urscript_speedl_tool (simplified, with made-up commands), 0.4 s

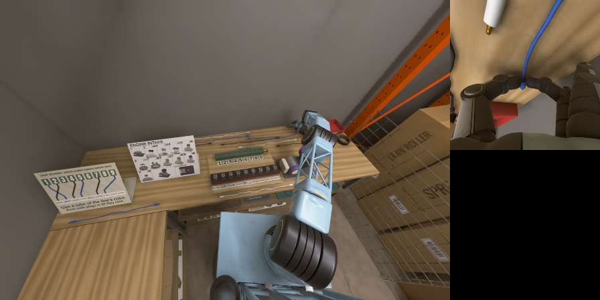R 672 986 954, 19 92 34, -64 -15 76, 6, tips 0 -19 158, 30 106 171, 0 11 160, -30 95 176. Base. Head 3 53. Camera 1004, 0 80 60, 100 0 0

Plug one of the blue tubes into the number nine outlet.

speedl(in_tool([-0.022, 0.007, -0.057, 0.00, 0.00, 0.00]), a=5)
rq_move(255)
set_thumb([0.000, 0.000, 0.000])
set_index([0.000, 0.000, 0.000])
set_middle([0.000, 0.000, 0.000])
set_ring([0.000, 0.000, 0.000])
set_base([0.000, 0.000, 0.000])
set_head([0.00, 0.00])
